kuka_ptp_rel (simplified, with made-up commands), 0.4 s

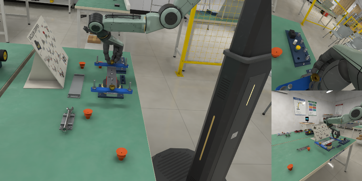R joints -57 31 54 -29 -113 129, 444 359 920, 0 -4 -100, 21 -98 4, 19, tips 19 36 149, 31 74 149, 9 75 149, -13 52 67. Torso joints 823. Base. Camera -626 1004 1432, 69 -54 -48, -56 -82 11

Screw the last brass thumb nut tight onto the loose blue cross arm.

PTP_REL {A1 -0.28, A2 -0.21, A3 0.15, A4 -0.52, A5 0.50, A6 -0.83}
GRIP(20.6)
SET_thumb({thumb_x -1.1, thumb_y -19.7, thumb_z 5.3})
SET_index({index_x 1.6, index_y 9.0, index_z 2.5})
SET_middle({middle_x 0.4, middle_y 9.8, middle_z 3.4})
